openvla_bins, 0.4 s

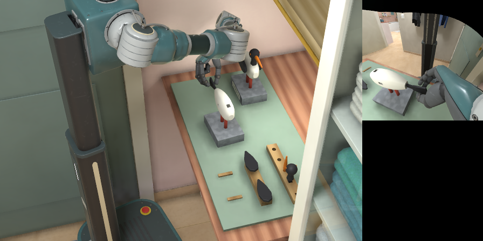R 108 -138 2052, 18 97 18, -94 22 -25, 18, tips 15 30 124, 24 63 125, 6 63 125, -10 41 63, -21 39 57. Base. Camera 2290, -3 -71 -70

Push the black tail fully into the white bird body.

126 116 126 128 128 128 86 128 122 128 128 136 128 128 136 128 128 128 128 128 128 128 128 128 128
